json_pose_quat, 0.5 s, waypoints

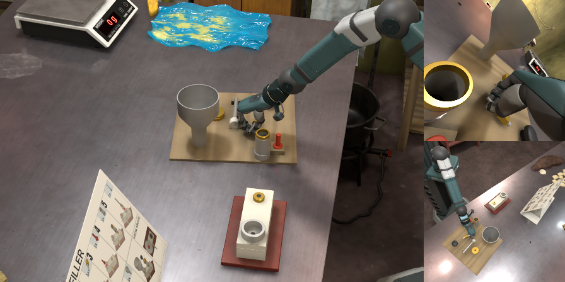R 482 -469 25, -5 -7 -100, 74 -68 1, 4, tips 16 37 124, 21 55 125, 4 55 126. Base. Camera 1096 990 1334, -24 -72 -65, -94 33 -1
{"arm": {"position": [0.482, -0.469, 0.025], "rotation": [0.020, 0.915, 0.401, -0.037], "gripper": 0.004, "thumb": [0.016, 0.037, 0.124], "index": [0.021, 0.055, 0.125], "middle": [0.004, 0.055, 0.126]}, "base": [0.000, 0.000, 0.000]}

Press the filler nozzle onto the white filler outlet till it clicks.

{"arm": {"position": [0.482, -0.468, 0.048], "rotation": [0.019, 0.915, 0.401, -0.038], "gripper": 0.000, "thumb": [0.017, 0.055, 0.117], "index": [0.020, 0.045, 0.121], "middle": [0.004, 0.048, 0.123]}}
